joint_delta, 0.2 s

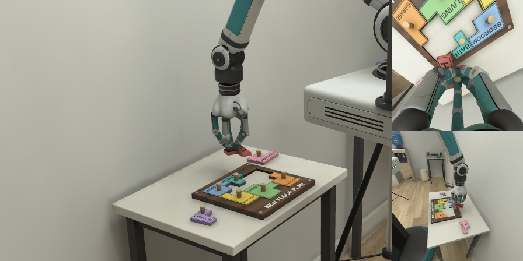R joints -10 47 105 -1 28 -2, 564 86 103, 0 -1 -100, 98 22 0, 8, tips 0 -12 146, 12 -4 146, 7 9 147, -7 10 146, -11 -4 147. Torso joints 812. Base. Camera -769 1166 752, 77 -55 -33, -60 -80 -6

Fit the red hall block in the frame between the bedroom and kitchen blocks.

R472482541509478745492t500505497i491503495m495492495r505493495l509503495
